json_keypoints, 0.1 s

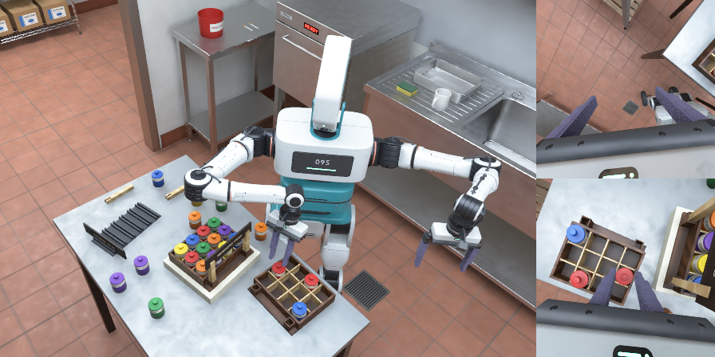R 375 -118 126, 23 -12 -97, -49 -87 0, 42. L 432 379 249, 0 0 -100, -1 -100 0, 128. Base. Camera 1325 -121 1406, -72 -4 -69, -9 100 4
{"right": {"points": [348.1, -103.5, 241.6, 390.4, -91.6, 125.8, 360.3, -145.4, 125.7]}, "left": {"points": [432.0, 378.9, 368.7, 431.6, 304.6, 248.8, 432.8, 452.6, 248.5]}, "base": [0.0, 0.0, 0.000]}

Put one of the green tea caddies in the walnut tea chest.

{"right": {"points": [377.6, -120.6, 248.3, 418.1, -108.9, 131.8, 386.7, -161.8, 131.8]}, "left": {"points": [432.2, 378.5, 368.7, 431.8, 304.3, 248.8, 433.0, 452.3, 248.5]}}
